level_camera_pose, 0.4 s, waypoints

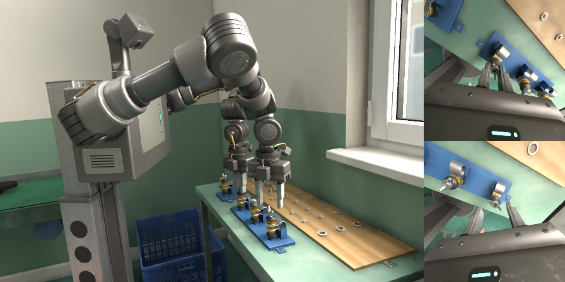R 142 338 786, 0 100 0, 82 0 -57, 51. L 75 369 995, 0 100 0, 69 0 -73, 16. Base. Camera 455, -1 19 98, 100 7 0
R536584447500600500582500443051 L519592499500600500569500427016 B500500500

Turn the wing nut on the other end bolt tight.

R536585447 L519596499500600500568500427000
